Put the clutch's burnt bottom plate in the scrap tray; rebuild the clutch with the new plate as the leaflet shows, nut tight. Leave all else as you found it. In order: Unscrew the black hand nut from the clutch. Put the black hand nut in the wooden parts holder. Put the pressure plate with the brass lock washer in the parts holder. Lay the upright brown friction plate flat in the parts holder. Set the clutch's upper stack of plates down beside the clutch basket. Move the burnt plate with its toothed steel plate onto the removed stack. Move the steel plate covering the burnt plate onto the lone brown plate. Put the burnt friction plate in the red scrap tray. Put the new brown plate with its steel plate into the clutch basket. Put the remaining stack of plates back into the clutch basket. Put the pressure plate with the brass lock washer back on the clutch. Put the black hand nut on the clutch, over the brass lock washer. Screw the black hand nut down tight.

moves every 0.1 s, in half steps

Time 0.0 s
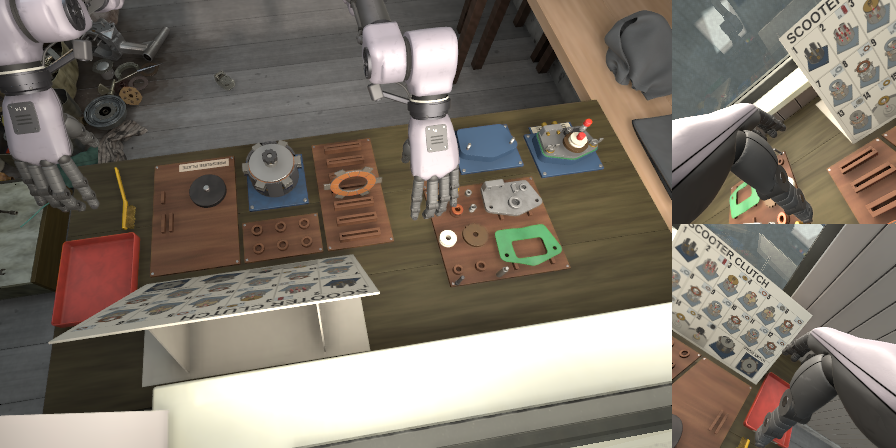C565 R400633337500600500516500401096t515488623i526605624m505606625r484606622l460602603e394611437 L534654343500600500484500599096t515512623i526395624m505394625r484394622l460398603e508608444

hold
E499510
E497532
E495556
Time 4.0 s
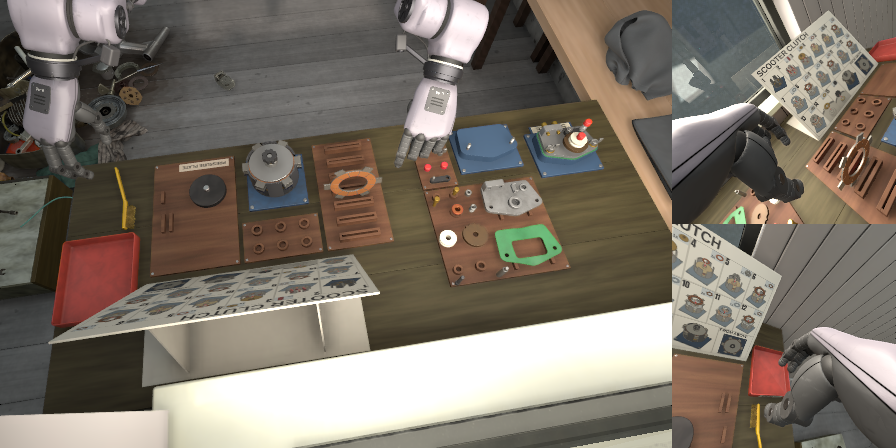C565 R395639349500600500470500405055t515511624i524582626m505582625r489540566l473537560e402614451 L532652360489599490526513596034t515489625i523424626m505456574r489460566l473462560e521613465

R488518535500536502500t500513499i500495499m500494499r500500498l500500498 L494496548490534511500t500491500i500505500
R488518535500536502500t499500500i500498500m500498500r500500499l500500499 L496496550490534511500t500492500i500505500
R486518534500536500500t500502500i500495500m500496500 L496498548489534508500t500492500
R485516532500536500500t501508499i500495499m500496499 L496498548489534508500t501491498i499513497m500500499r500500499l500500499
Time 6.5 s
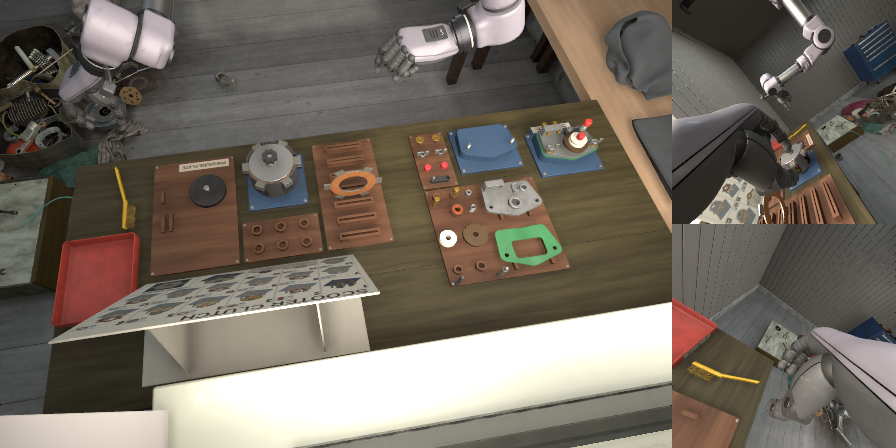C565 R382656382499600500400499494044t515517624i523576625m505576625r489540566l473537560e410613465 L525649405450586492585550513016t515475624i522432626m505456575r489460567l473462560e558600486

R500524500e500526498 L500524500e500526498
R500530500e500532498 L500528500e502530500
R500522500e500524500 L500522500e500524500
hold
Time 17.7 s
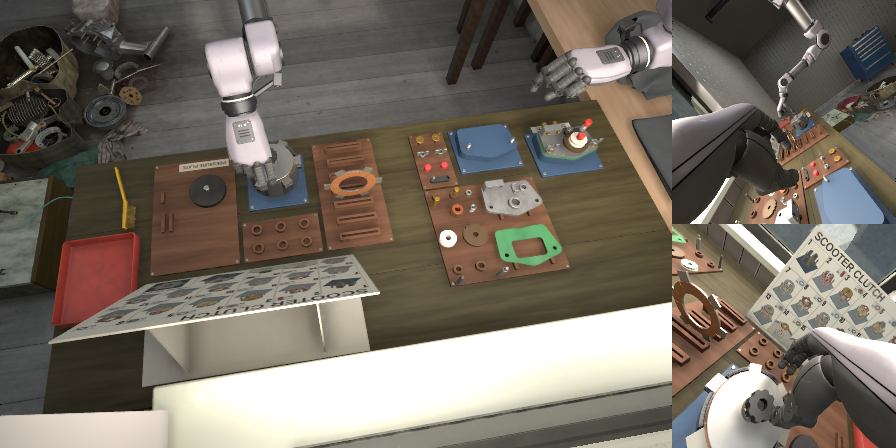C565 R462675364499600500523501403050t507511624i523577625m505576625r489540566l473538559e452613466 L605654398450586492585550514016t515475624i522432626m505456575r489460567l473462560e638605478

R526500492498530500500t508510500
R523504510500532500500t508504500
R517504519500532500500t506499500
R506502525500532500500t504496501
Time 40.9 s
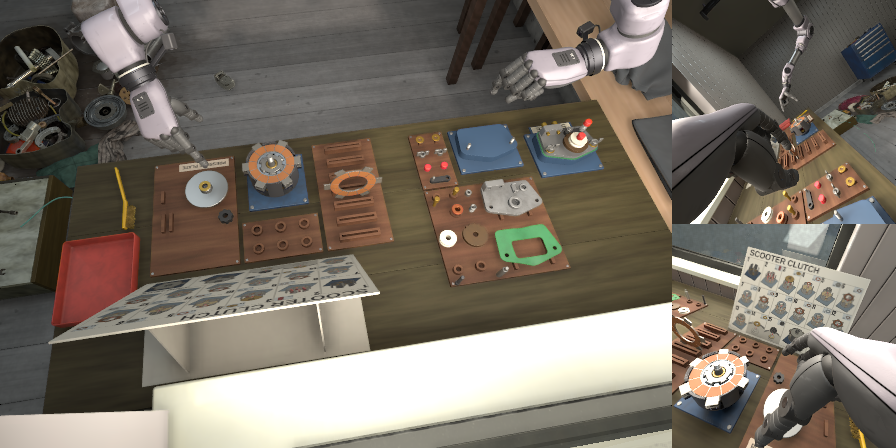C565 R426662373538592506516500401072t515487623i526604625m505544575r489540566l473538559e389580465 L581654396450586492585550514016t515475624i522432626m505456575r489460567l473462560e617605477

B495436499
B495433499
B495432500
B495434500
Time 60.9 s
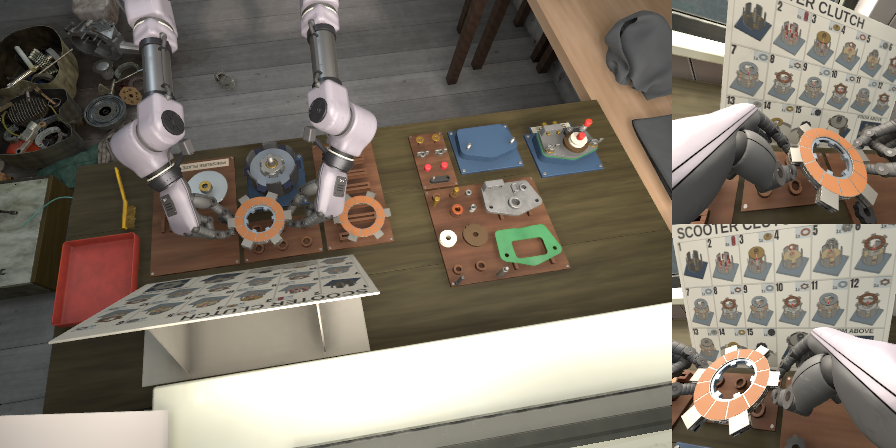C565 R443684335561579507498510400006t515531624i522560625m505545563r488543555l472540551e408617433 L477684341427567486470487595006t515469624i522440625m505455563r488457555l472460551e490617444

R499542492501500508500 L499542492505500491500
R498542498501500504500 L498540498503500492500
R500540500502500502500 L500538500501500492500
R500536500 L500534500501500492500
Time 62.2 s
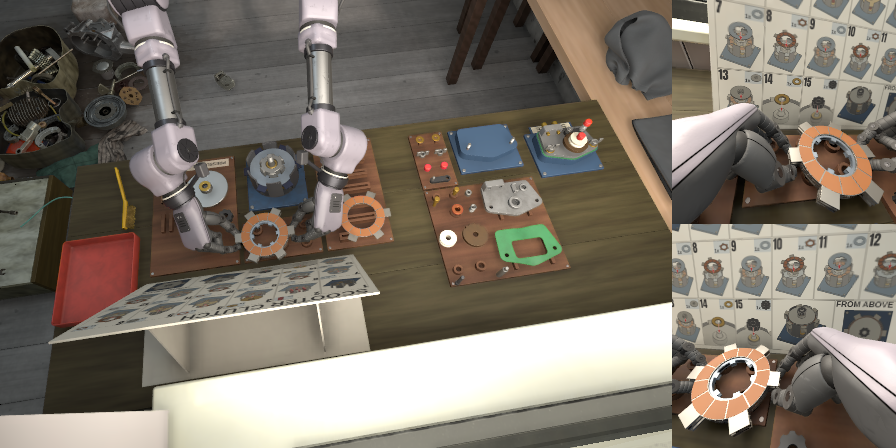C565 R443699334558581508498511401007t514531624i522560625m505545563r488543555l472540551e408616424 L477699340435575488469487594007t515469624i522440626m505455563r488457555l472460551e491615435

hold
Ri500501500 Lt500501500i500499500
Rt500499500
Rt500497500i500503500 Lt500503500i500497500
Rt501494500i501506500m500499504r500499503l500499503 Lt501505500i501494500m500501504r500501503l500501503
Rt501496500m500499506r500497506l500499504 Lt501504500m500501507r500503506l500501504
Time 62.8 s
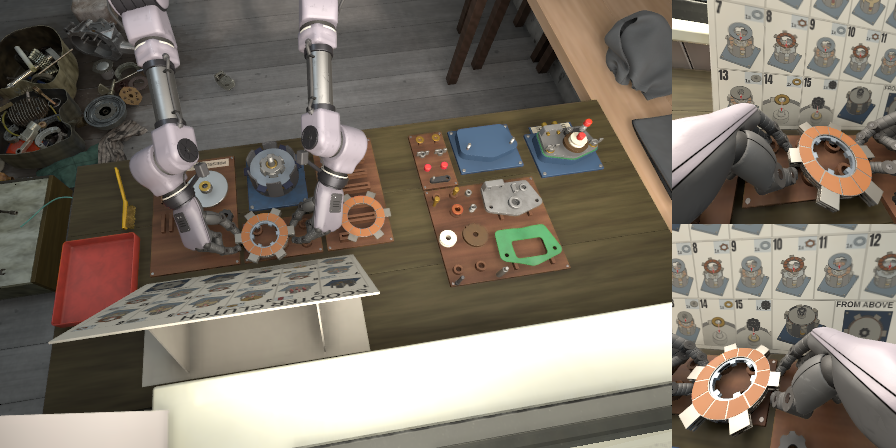C565 R443699334558581508498511401012t514527624i522563626m505545563r488543555l472540551e408616424 L477699340435575488469487594012t514473624i522437626m505456563r488457555l472460551e491615435

Rt500499500i500503500m500500506r500497507l500499504 Lt500501500m500501507r500502508l500501504
R500496500t500501500m500500506r500499506l500499505 L500496500t500499500m500500506r500501506l500501505
R498480502498500500500m500499505r500500505l500499504 L502480502498500502500t500499500m500500504r500500504
R497460508496500499500m500499504l500499503 L505462507495500505500m500500503r500500503l500501503
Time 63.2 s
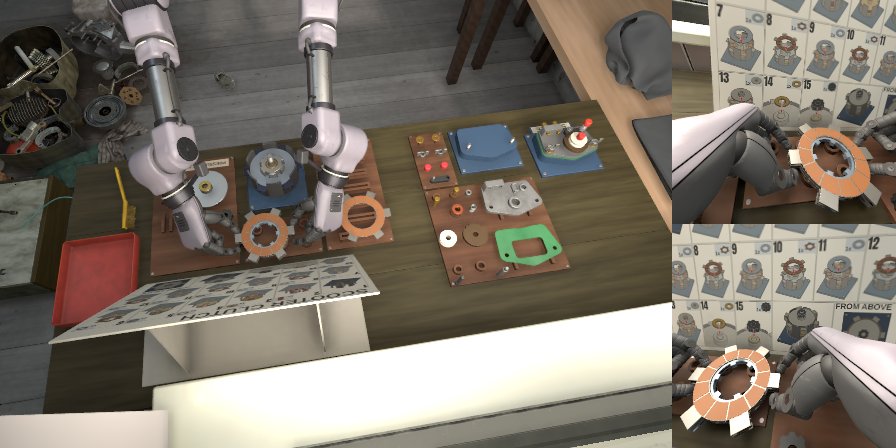C565 R443697334558581507498510401016t515525624i522568626m505544572r489540564l473538558e408616425 L477697340434574488469488594015t515475624i522432626m505457572r489460564l473462558e490615436

R497442518496500497500 L509444518495500507500
R502432529497500491500m500500501l500500501 L516434529495500507500l500500501
R505434543501500480500 L523432546
R509448560505500470500 L527440563500500498500
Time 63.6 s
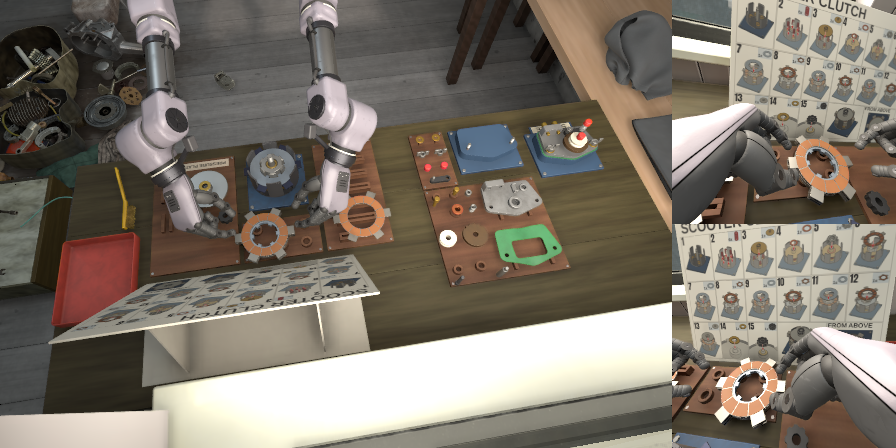C565 R443683340563577505498509400015t515525624i522568626m505543574r489540566l473538559e408618438 L480684346431571485469490595015t515475624i522432626m505457574r489460566l473462559e489618450

R509458572505500468500 L524452579
R505472584504500474500 L516468590500500498500
R500490591503498482500 L505488596
R495506594502498488500 L495504594500500502500
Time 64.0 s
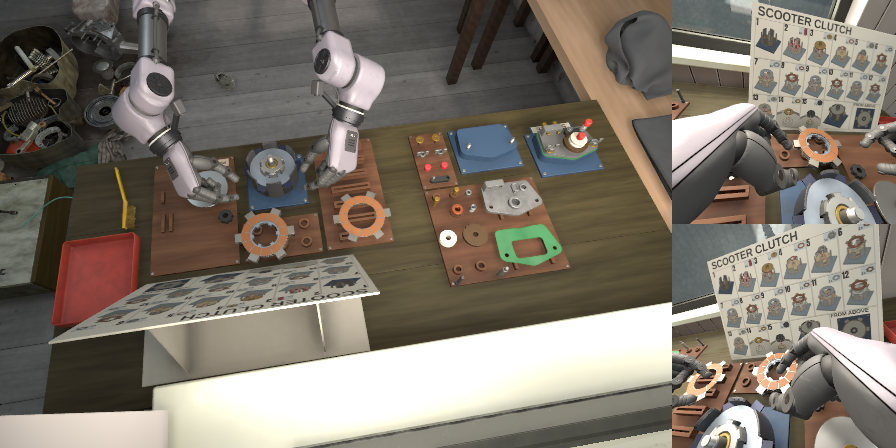C565 R445677357576565507500511401015t515525624i522568626m505543574r489540566l473538559e404618455 L484676364433573485468490594015t515475624i522432626m505457574r489460566l473462559e486618470

R496524578501500492500 L488522575
R501534559 L488534553
R505536533 L489536529
R505530517 L492530515
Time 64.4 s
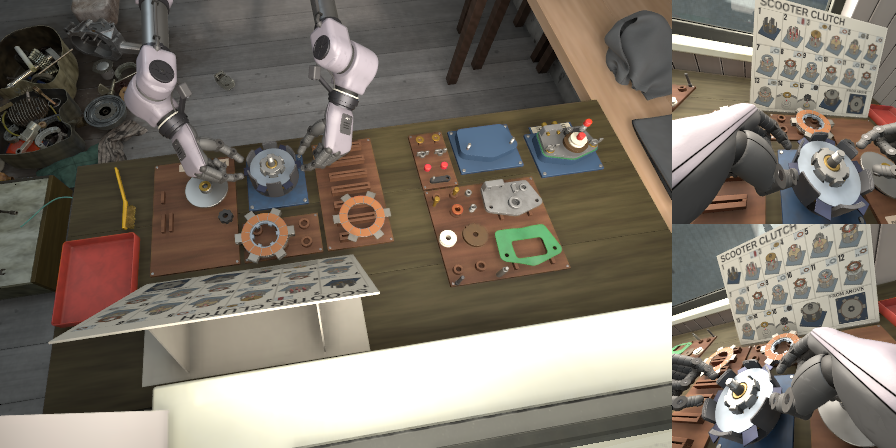C565 R445683371578562508500512401015t515525624i522568626m505543574r489540566l473538559e403616465 L481682377432572485468490594015t515475624i522432626m505457574r489460566l473462559e485616479

R503518507 L495518507
hold
L500500500
R500500500
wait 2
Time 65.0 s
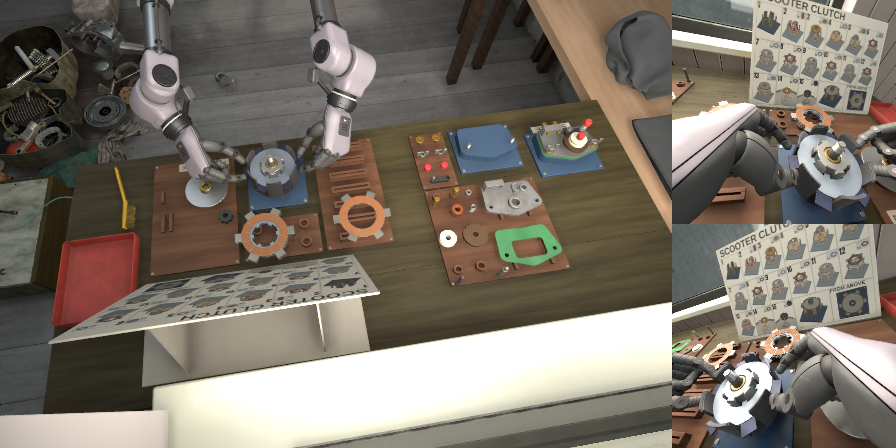C565 R445685372578562508500512401015t515525624i522568626m505543574r489540566l473538559e402616465 L481685378432572485468490594015t515475624i522432626m505457574r489460566l473462559e485616480

R502512500500498502500 L496512499
R506524499 L494524499
R504518499 L496518499
L500504500500498500500
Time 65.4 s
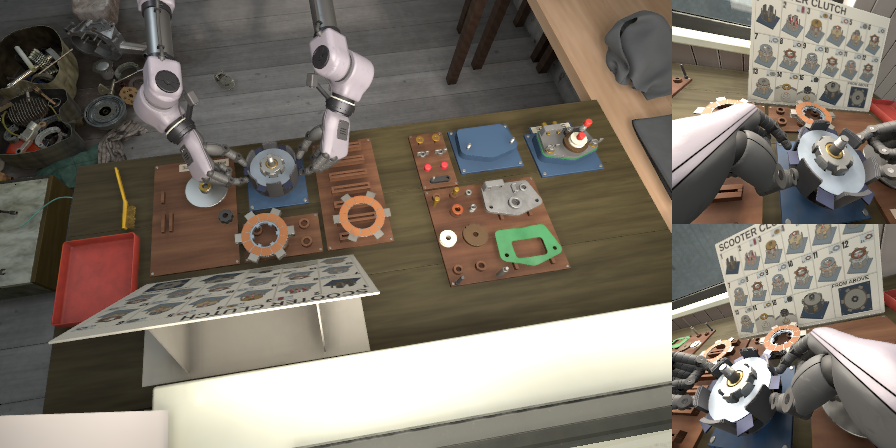C565 R446688372578563508501512401015t515525624i522568626m505543574r489540566l473538559e403617463 L480688377432572485468490594015t515475624i522432626m505457574r489460566l473462559e486616478

hold
hold
Rt500502500i500498500 Lt500499500i500503499
Rt500505500i499495500 Lt500496500i499506499
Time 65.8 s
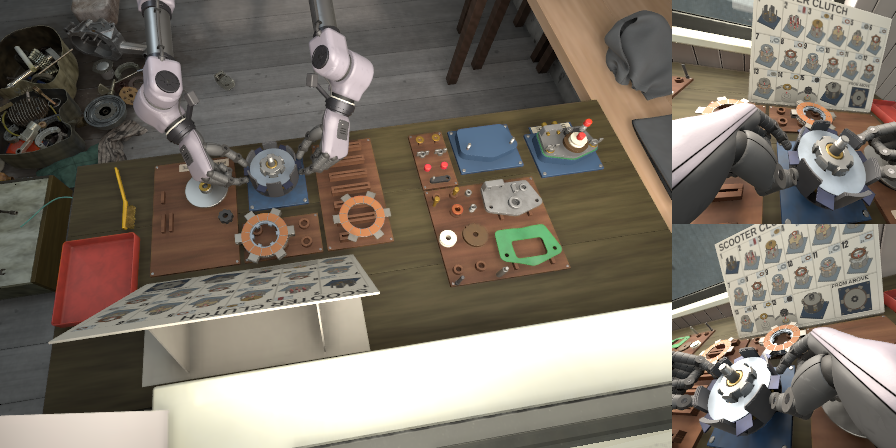C565 R446688372577563508501512401014t515526624i522567626m505543574r489540566l473538559e402617463 L480688377432572484468490594014t515474624i522434625m505457574r489460566l473462559e485616479

Lt500496500
Rt500504500i499495500 Lt500496500i500504500
Rt500504500i499494500 Lt500496500i500503500
Rt500504500i500498500 Li500499500
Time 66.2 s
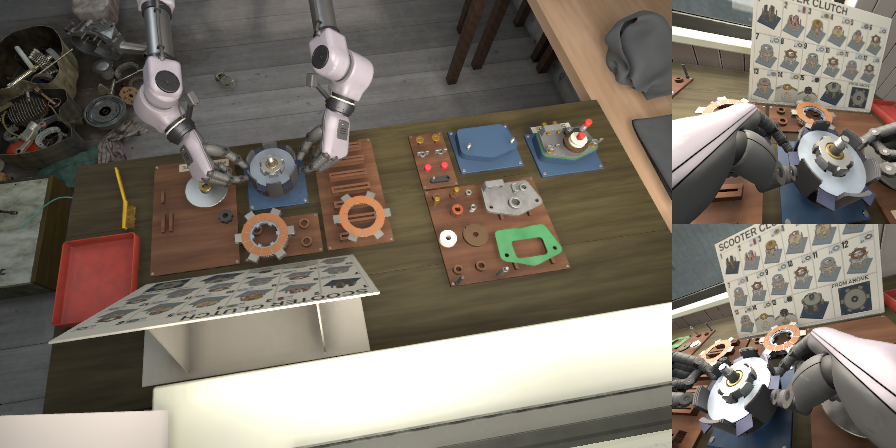C565 R446688372577563508501512401007t515530625i522562626m505543574r489540566l473538559e403617463 L480688377432572484468490594008t515470624i522438625m505457574r489460566l473462559e485616479

Rt501505499i500494498 Li500503499
Rt502511496i499488495m500500497r500500497l500500498 Lt501492498i499509497m500500498r500500498l500500498
Rt502516494i499482493 Lt502486495i499516494m500500497r500500497
Ri499484493m500500497r500500497l500500497 Lt502485495i499516494m500500497r500500497l500500497
Rt502517495i499483494m500500497r500500497 Lt502484495i499516494m500500497r500500497
Rm500500497l500500498 Lm500500497r500500497l500500498
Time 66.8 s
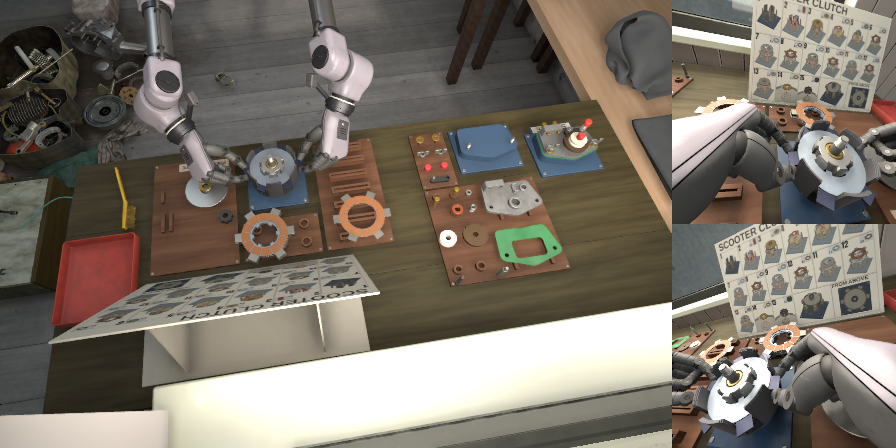C565 R446688372577563508501512401005t514532624i522560625m505543570r489540562l473538556e403617463 L480688377432572484468490594005t515468624i522439625m505457570r489460563l473462556e485616479

Rm500500497r500500497l500500498 Lm500500497r500500497l500500498
Lm500500497r500500497l500500498
Ri499483493m500500497r500501497l500501498
Lm500500497r500499497l500499498
R500494500500500498500m500500497r500501498l500501498 L500496500500502502500
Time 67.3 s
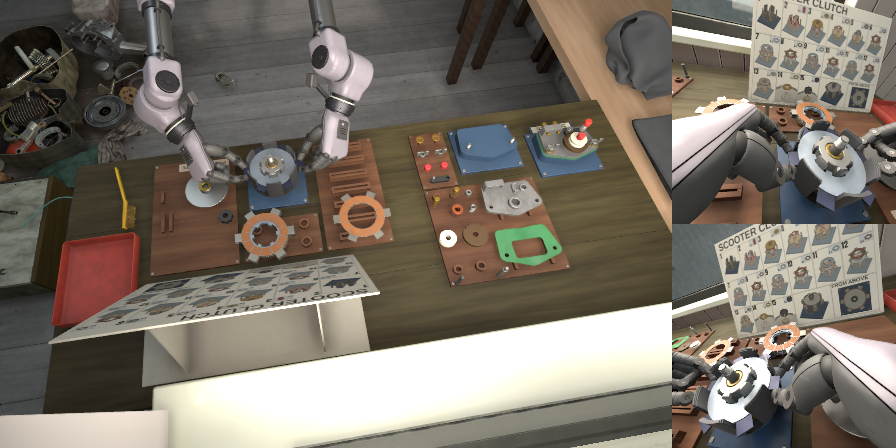C565 R446688372577563508501512401005t514532624i522560626m505543565r488541558l473539553e403617463 L480688377432572484468490594005t514468624i522440625m505457566r488459558l473462554e485616479

R500488502503500496500 L500488500502502502500
R500478502507500495500m500501498r500501499l500501498 L502478498505502505500m500499498r500499499l500499498
R500470500509500493500 L502470498505500507500
R501464496507500493500 L501462496505500507500
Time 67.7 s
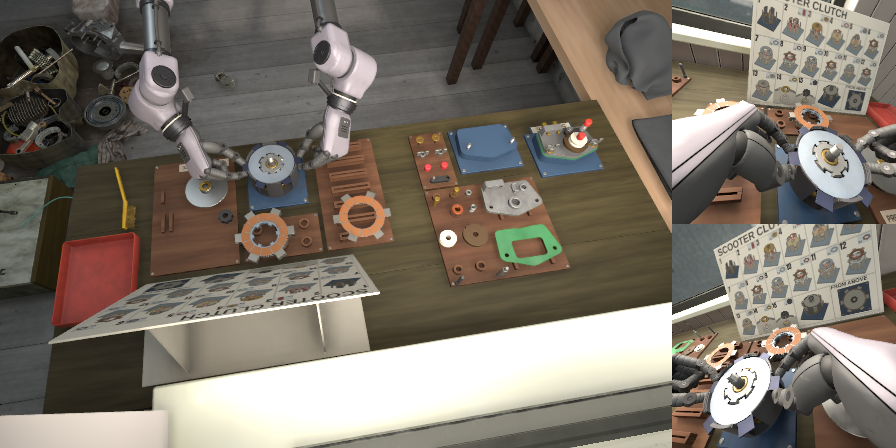C565 R446684372580560510501516401006t514532624i522560626m505544563r488542557l472540551e402617464 L480683377430570487469486594006t514468624i522440625m505456563r488458556l472461551e486616479

R499462494505500495500 L501460494505500507500
R499464484503500496500 L500464484503500509500
R498466473502500498500 L498466473499500508500
R496472461500500502500 L498474461497500508500
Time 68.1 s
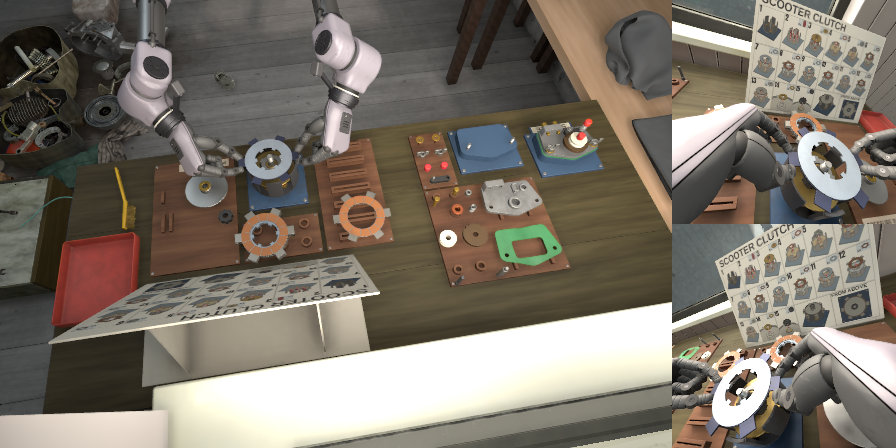C565 R445676369581557512501519402006t513532624i522560625m505544563r488542556l472540551e403617463 L480675374426566488469483594006t514468624i522440625m505456563r488458556l472460551e485616477

R498480451497500506500 L498484451497500508500
R497490443496498510500t505517495m500501500r500501499l500501500 L497492443497500506500
R496494435494498511500 L496498435495500503500
R495498430494500515500 L495504430495500503500
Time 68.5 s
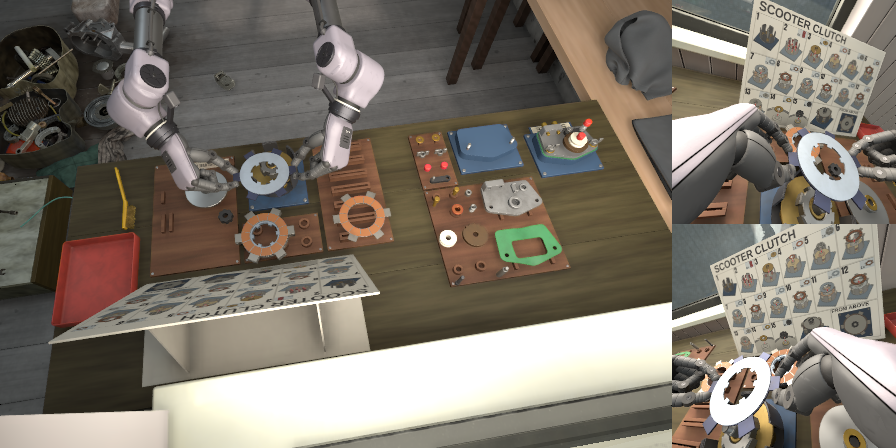C565 R444673356577562511501516401006t514531624i522560625m505545563r488543556l472540551e404618454 L479673362423563486470484594006t514468624i522440625m505456563r488458556l472460551e487618467

R495504430493500517500 L495508430496500501500
R498512433493500517500 L496516433496500499500
R495518439494500515500 L495520441t505484495m500499500r500499499l500499500
R498524449496500515500 L496526451499500496500
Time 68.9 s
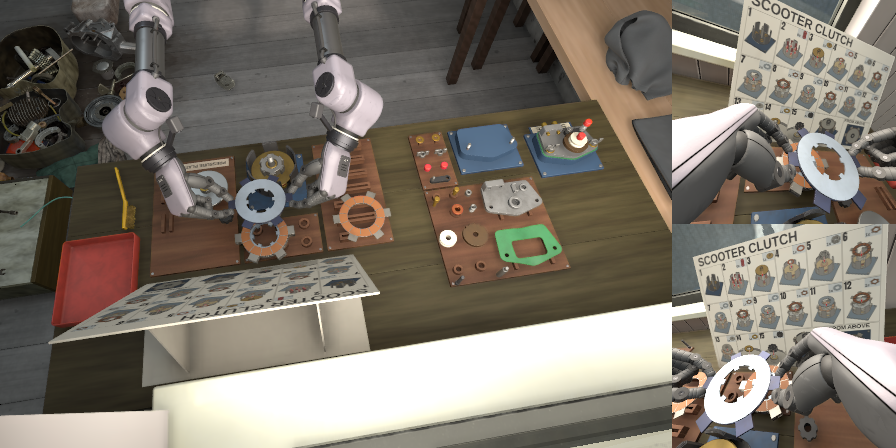C565 R443676342569571508499511401006t514531624i522560625m505545563r488543556l472541551e406618441 L478676348423562485471486595006t514468624i522440625m505455563r488458556l472460551e490618453

R498528459495500517500 L494530459500500490500
R500532472498500516500 L496534471502500488500
R501534482500500514500 L497534481504500490500
R502536490502500512500 L498536488505498493500
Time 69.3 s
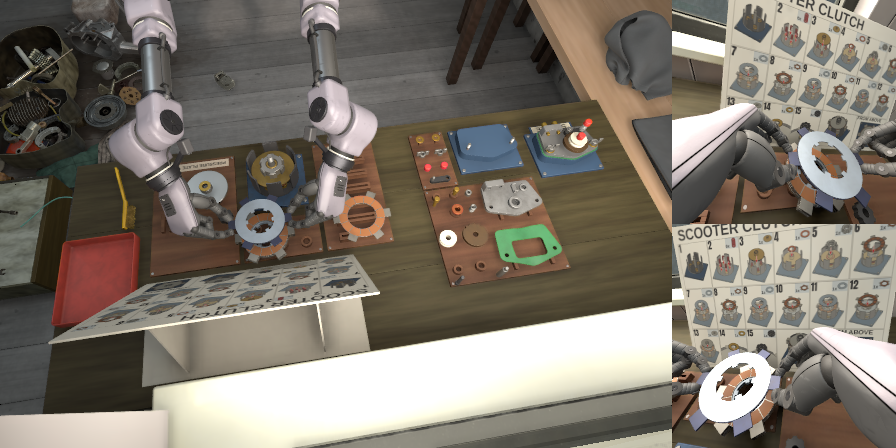C565 R443683335561579507498510400006t514531624i522560625m505545563r488543556l472541551e408617433 L477684341427567486470487595006t515468624i522440625m505455563r488457555l472460551e490617444

R501538494502500510500 L499536494505498493500
R500536498 L498534500503500492500
R500532500 L500530500501500492500
R500528502 L500526500501500494500
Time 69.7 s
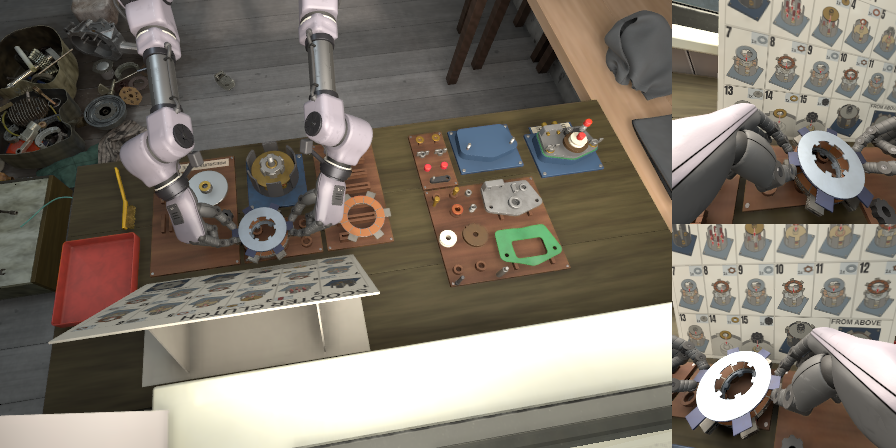C565 R443690334557581508498511401006t514531624i522560625m505545563r488543556l472541551e409617429 L477690340430570487469486594006t515468624i522440625m505455563r488457555l472460551e490616440

R498524500 L498524500501500496500
R500516500 L500516500
R500510500 L500510500500500498500
R502506500 L500506500500500498500
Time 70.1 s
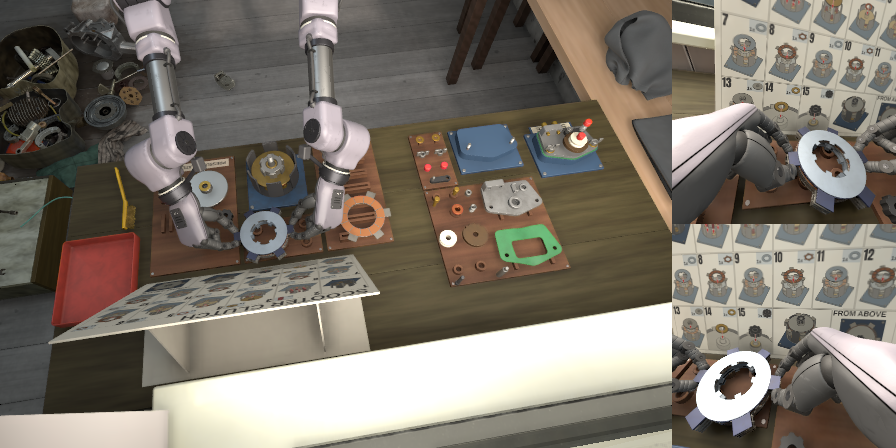C565 R443695334558581508498511401006t514531624i522560625m505545563r488543556l472541551e408616427 L477695340432572487469487594006t515468624i522440625m505455563r488457555l472460551e490616437

R500502500
hold
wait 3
Rt502509497i499492497 Lt501492498i499507498
Rt499500500i500499500 Lt500501500i500501500
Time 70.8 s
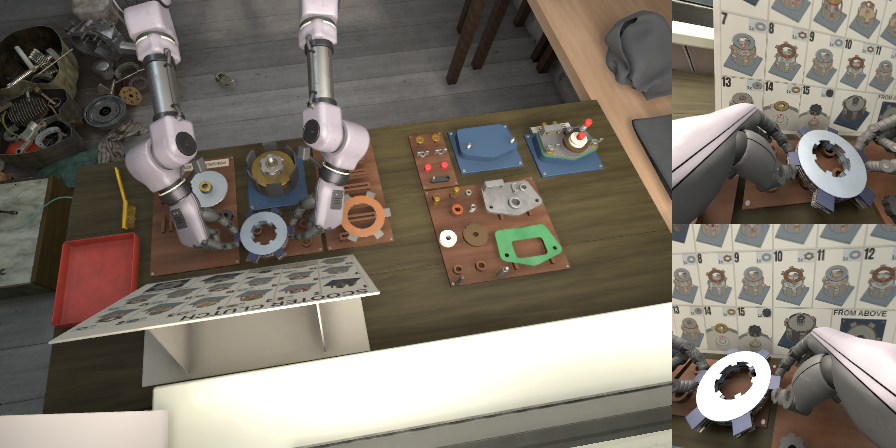C565 R443695334557582507498511401007t514531624i522560625m505545563r488543556l472541551e408616427 L477695340432573487469487594007t515469624i522439625m505455563r488457555l472460551e490616437

Rt500499500i500501500 Li500499500
hold
Rt501500500i500501500 Lt501500500i500499500
Rt501499500 Lt500501500i500499500
Rt500495500i500505500m500500501r500500501 Lt500504500i500496500
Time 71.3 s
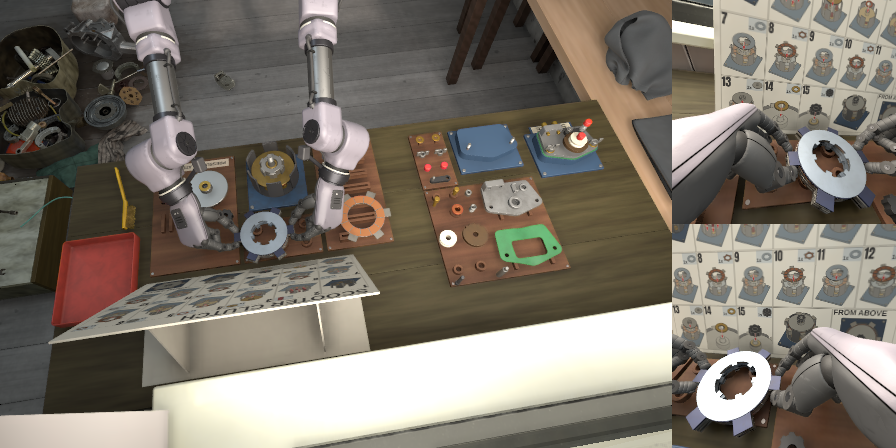C565 R443695334557582508498511401010t514529625i522562626m505545563r488543556l472541551e408616427 L477695340432573487469487594010t515471624i522437625m505455563r488457555l472460551e490616437

Rt501494500i501507500m500499505r500498505l500498504 Lt500504500
Rt500496500i500505500m500500506r500497506l500499504 Lm500501502r500501502l500501502
Rt500499500m500500506r500498507l500499504 Lt500502500i500498500m500501505r500502506l501502505
Rm500500505r500499505l500499504 Lm500500506r500502508l501503506
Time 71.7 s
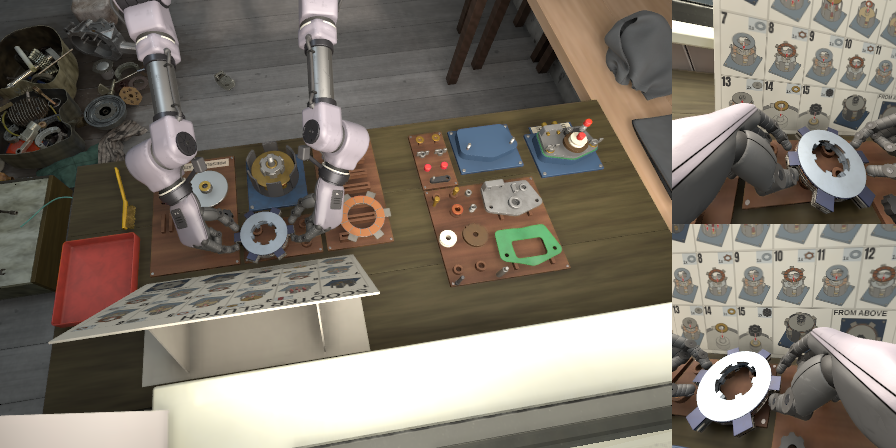C565 R443695334557582508498511401018t515524625i522568626m505545570r489540563l473539556e408616427 L477695340432573487469487594015t515475624i522433625m505456567r488459559l473461554e490616437

Rt500501500m500499504r500500504l500499504 Lm500500506r500502506l500502505
R496490499498500500500m500499504l500499503 L504490501m500500505r500501505l500500504
R490472498496500501500 L510472504496500501500i500499500m500501504l500500502
R474460498493500507500 L517456511494500501500m500501503
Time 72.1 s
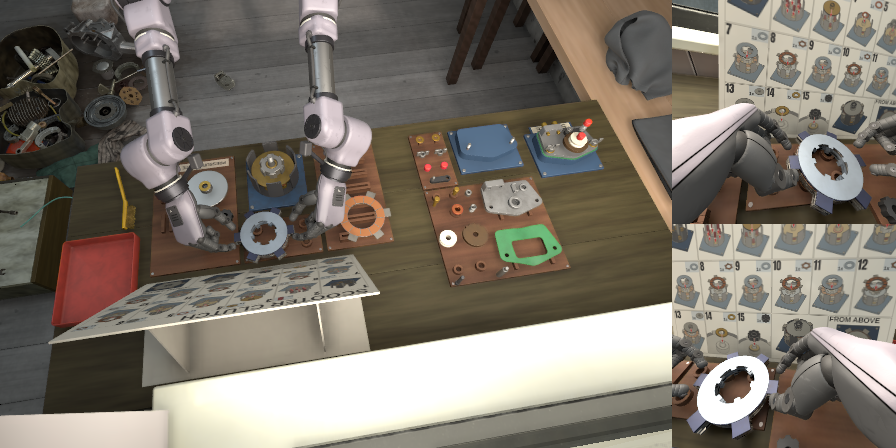C565 R442692334557582506498509400016t515525625i522568626m505544574r489540566l473538559e408617429 L478692340432572487469488594016t515475624i522433625m505456572r489460565l473462559e490616440

R452462495492502511500 L525448520493502503500
R427472489492502515500 L537446534493504505500
R409488484493502519500 L551448550493506505500
R401498485493504519500 L557450560495508505500
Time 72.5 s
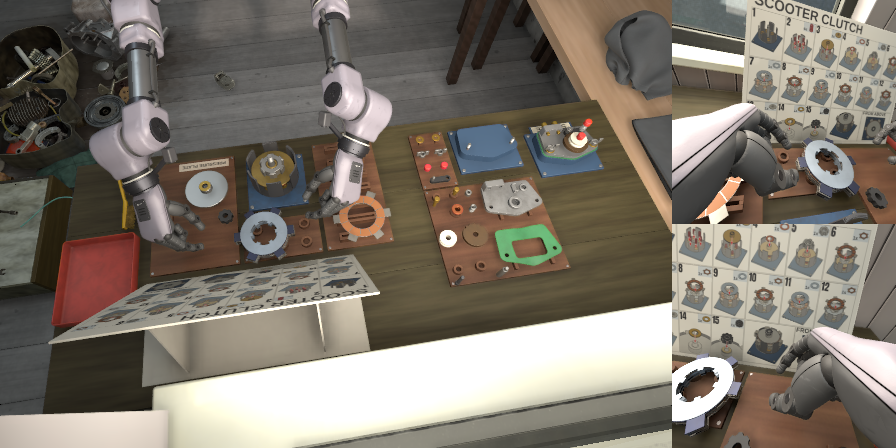C565 R424686331546589500496502400016t515525625i522568626m505544574r489540566l473538559e402618433 L487680349430570485472492596016t515475624i522432625m505457574r489460566l473463559e493619452

R396500482491504519500 L562448566495510507500l500500501
R396500482491504521500 L562448566493510507500
R398500482493504521500 L563450564493508507500
R398502482493504521500 L565450565493508507500
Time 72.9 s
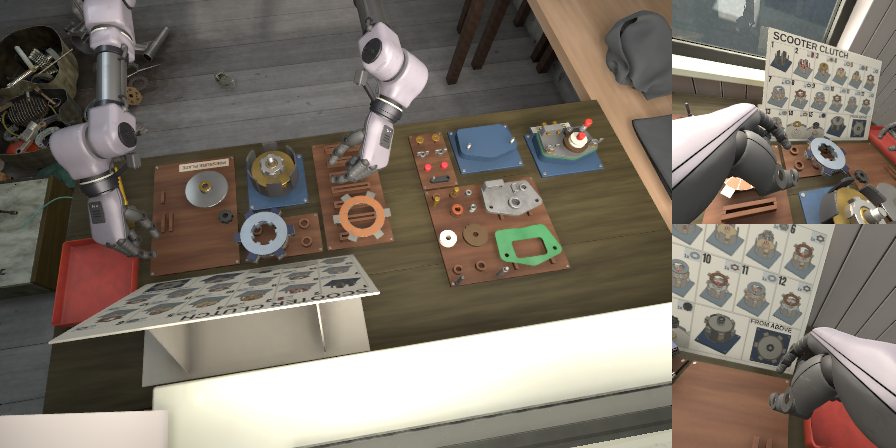C565 R401687327533594493493495400016t515525625i522568626m505544574r489540566l473538559e390619432 L500668363426566486478496597016t515475624i522432625m505457574r489460566l473463560e508619469

R398500482493504521500 L563450564493508507500
R396500482493504521500 L559452560495508505500
R397502484491504519500 L551460552495508505500
R400502482491504519500 L535470538495506505500
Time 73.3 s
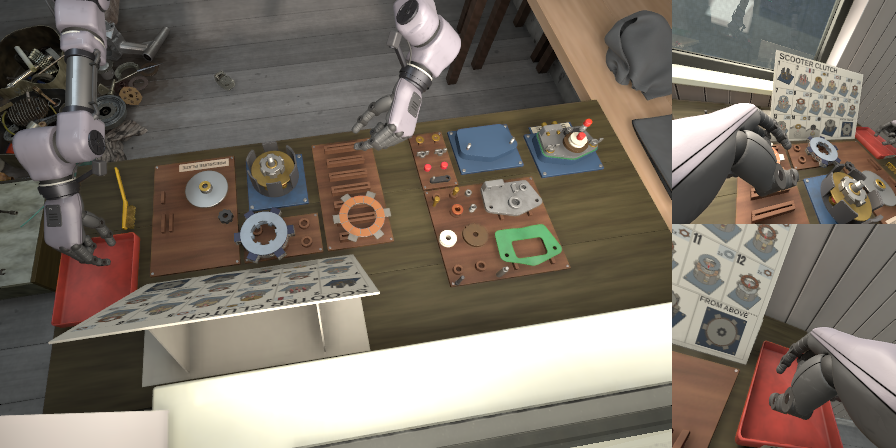C565 R378687323518597487492488401016t515525625i522568626m505544574r489540566l473538559e379618430 L512659375424563488483499599016t515475624i522432625m505457574r489460566l473463560e529612483

R398502482493504521500 L525480524
R407500484493504519500 L511492510
R421498486493502517500 L504498503
R447502492496502512500
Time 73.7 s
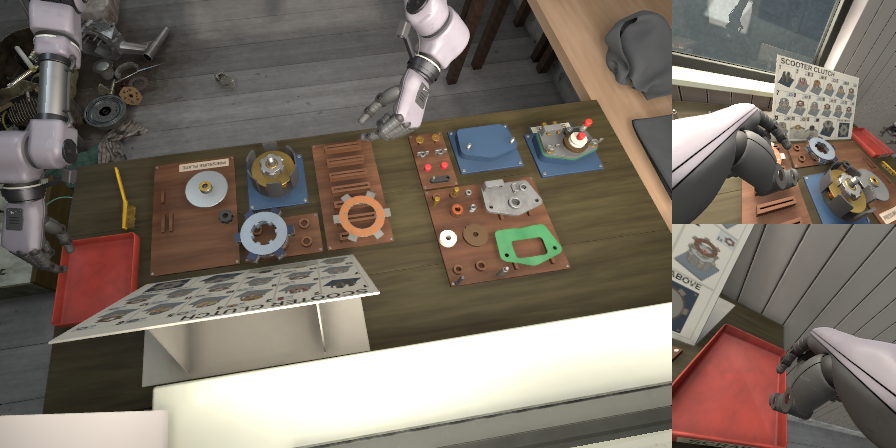C565 R359687320505598482492482402016t515525625i522568626m505544574r489540566l473538559e370615427 L514657377423562488484500599016t515475624i522432625m505457574r489460566l473463560e536609486

R470502495497502506500 L502500500
R486500498
R494500499500500502500
hold
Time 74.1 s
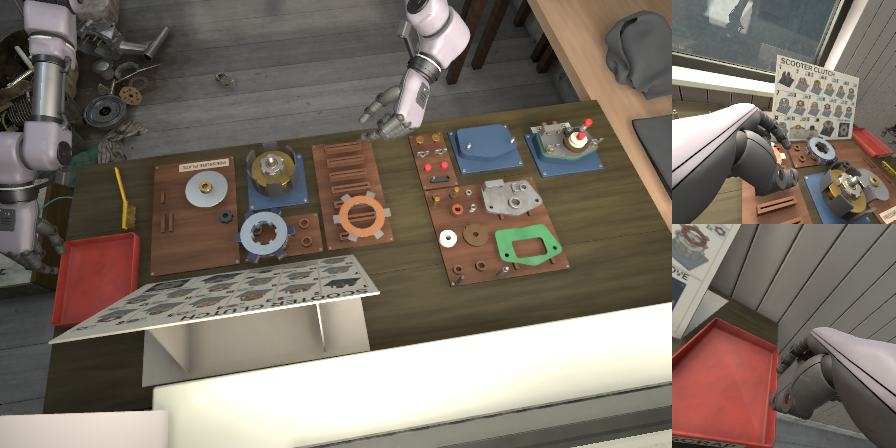C565 R356687319503598481491481402016t515525625i522568626m505544574r489540566l473538559e369615426 L514657377423562488484500599016t515475624i522432625m505457574r489460566l473463560e536609486

hold
R502500500
B500503500
B501509500
B501518500
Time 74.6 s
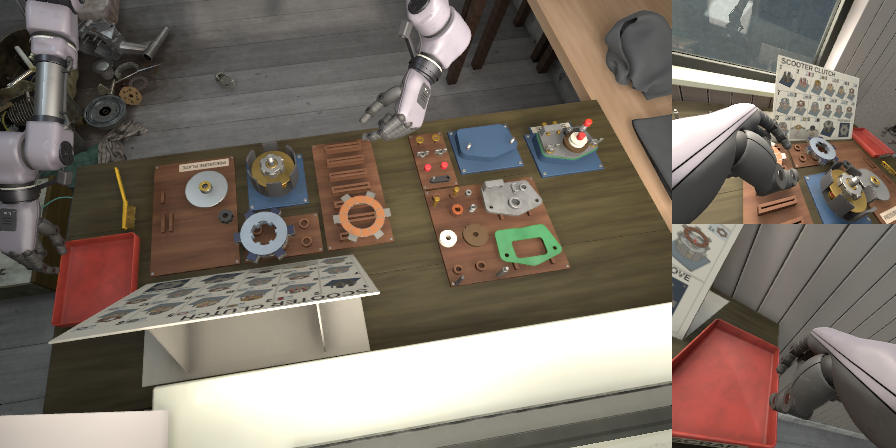C565 R357687319503598481491481402016t515525625i522568626m505544574r489540566l473538559e371615426 L515657378423562488484500599016t515475624i522432625m505457574r489460566l473463560e537609486

B502528500
B503537500
B504545500
B504552500
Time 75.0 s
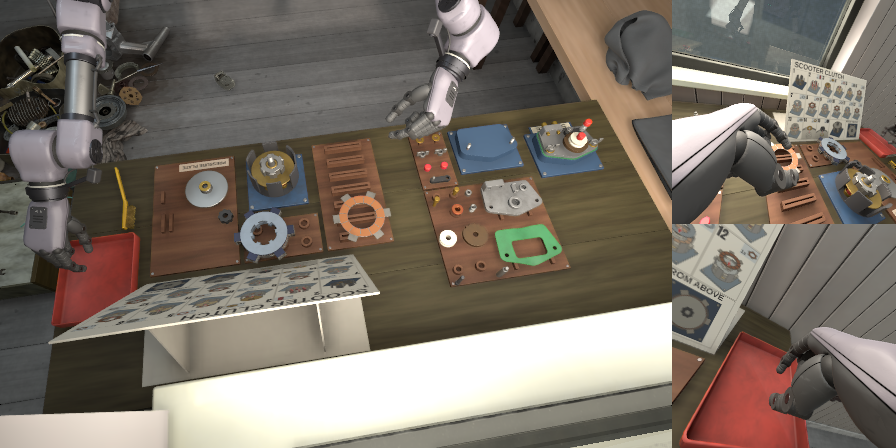C565 R372687320503598481491481402016t515525625i522568626m505544574r489540566l473538559e385615427 L531657379423562488484500599016t515475624i522432625m505457574r489460566l473463560e552609487

B504559500
B504563500
B505566500
B505569500
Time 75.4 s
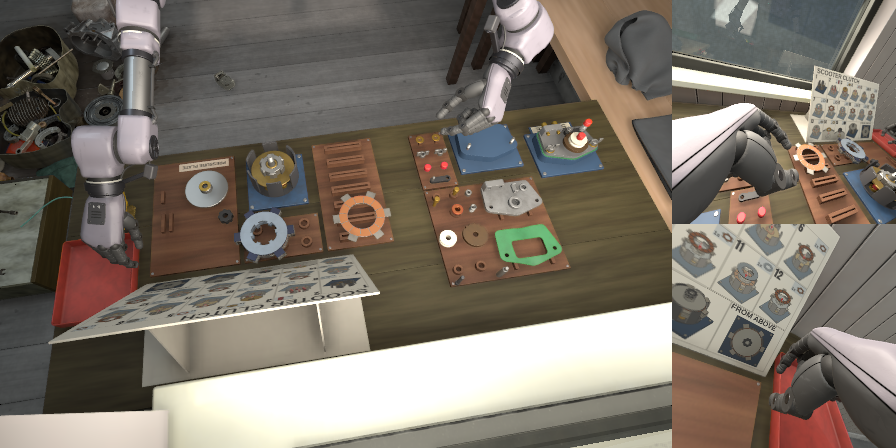C565 R399687323503598481491481402016t515525625i522568626m505544574r489540566l473538559e412615429 L557657381423562488484500599016t515475624i522432625m505457574r489460566l473463560e579609490

B505569500
B505568500
B505566500
B505563500
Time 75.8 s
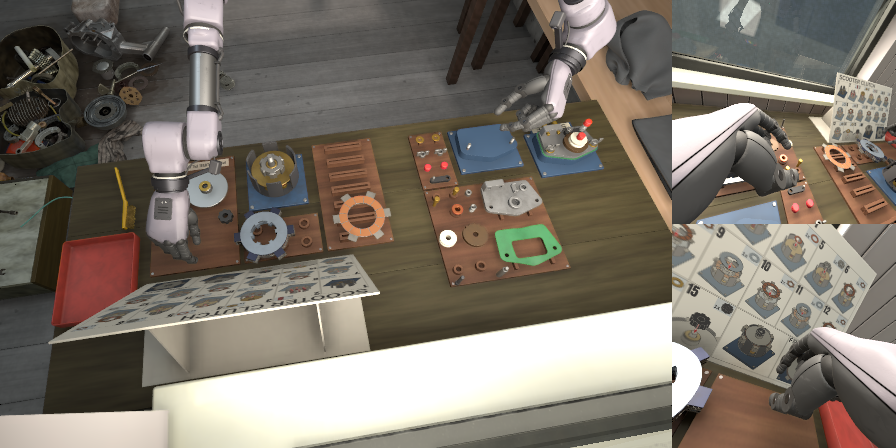C565 R429687325503598481491481402016t515525625i522568626m505544574r489540566l473538559e442615432 L587657383423562488484500599016t515475624i522432625m505457574r489460566l473463560e609609492

B505559500
B504551500
B503545500
B503537500
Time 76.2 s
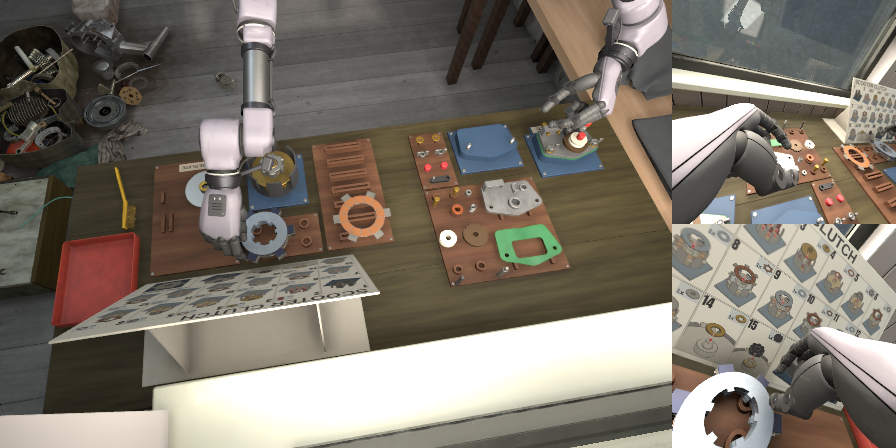C565 R452687327503598481491481402016t515525625i522568626m505544574r489540566l473538559e465615434 L610657385423562488484500599016t515475624i522432625m505457574r489460566l473463560e632609494

B502527500
B501518500
B501509500
hold
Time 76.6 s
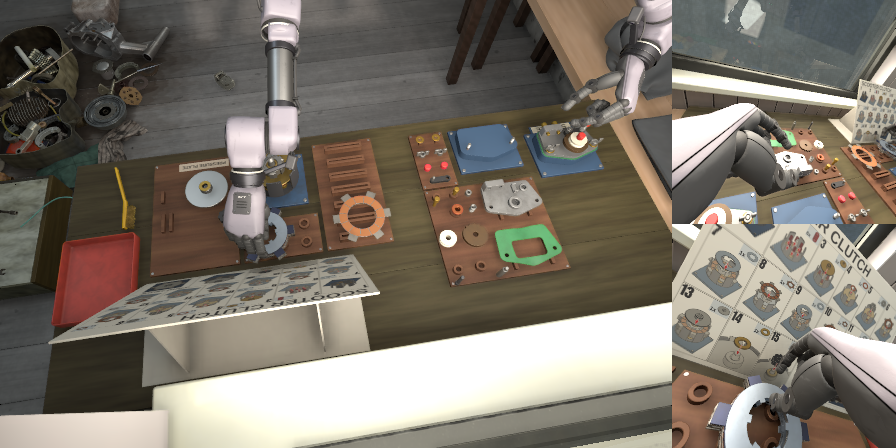C565 R461687328503598481491481402016t515525625i522568626m505544574r489540566l473538559e474615434 L619657386423562488484500599016t515475624i522432625m505457574r489460566l473463560e641609495

hold
hold
hold
hold
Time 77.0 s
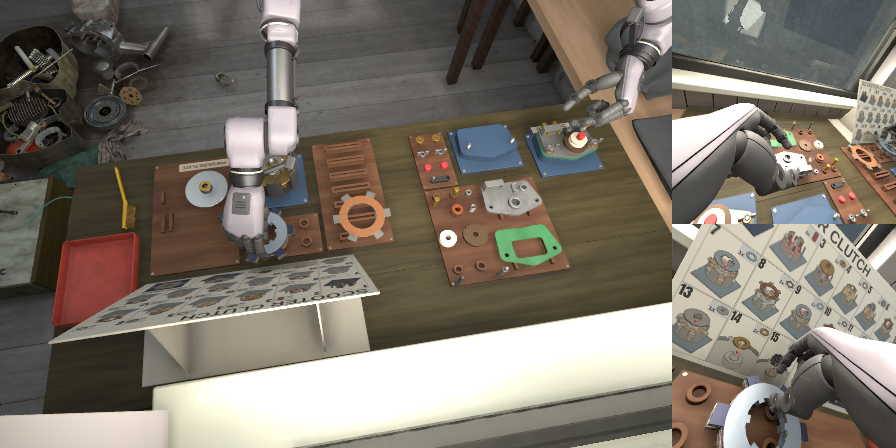C565 R461687327503598481491481402016t515525625i522568626m505544574r489540566l473538559e474615434 L619657386423562488484500599016t515475624i522432625m505457574r489460566l473463560e641609495

hold
R498516502
R496530501
R498530502
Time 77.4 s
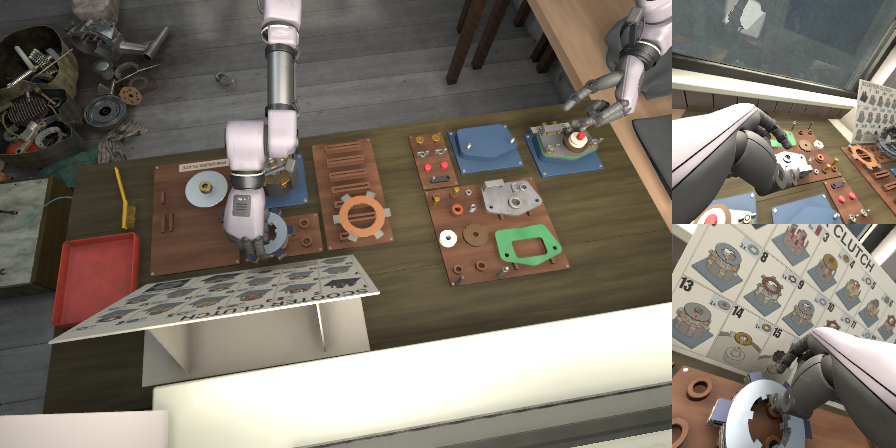C565 R460690327503598481491481402016t515525625i522568626m505544574r489540566l473538559e475614433 L619657386423562488484500599016t515475624i522432625m505457574r489460566l473463560e641609495

R500524502
R500514502
R500506500
hold
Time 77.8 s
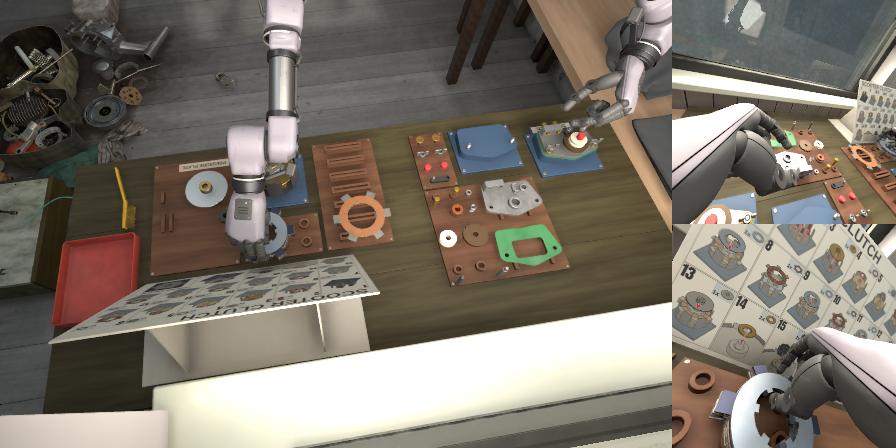C565 R460694328503598481491481402016t515525625i522568626m505544574r489540566l473538559e476614431 L619657386423562488484500599016t515475624i522432625m505457574r489460566l473463560e641609495

hold
Rt500502500i500498500
Rt500506500i499495500
Ri499495500
Rt500505500i499494500
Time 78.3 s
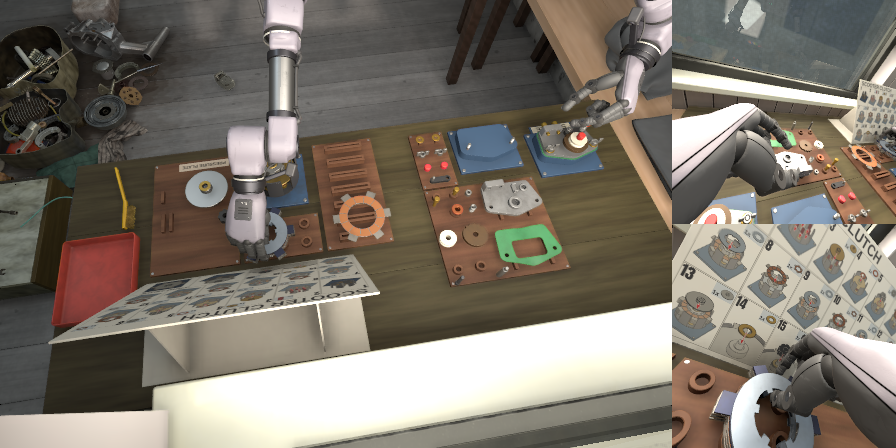C565 R460694328503598481491481402010t515529625i522564626m505544574r489540566l473538559e476614431 L619657386423562488484500599016t515475624i522432625m505457574r489460566l473463560e641609495

Rt500505500i499494500
Rt501501499i500498499
Rt501505498i500495498m500500499
Rt501510497i499491497m500500497r500500497l500500498
